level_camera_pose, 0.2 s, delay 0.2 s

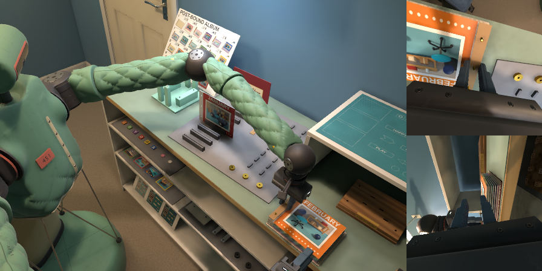R 300 879 472, 73 0 68, 10 99 -11, 25. L 275 888 659, 0 100 1, -68 -1 73, 19. Base. Camera 1758, 1 67 74, 100 -1 0
R575720368573500568510599489025 L569722415500600501432499573019 B500500500

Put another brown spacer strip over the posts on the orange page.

R575720368573500568511599489025 L569723415500600501432499573031
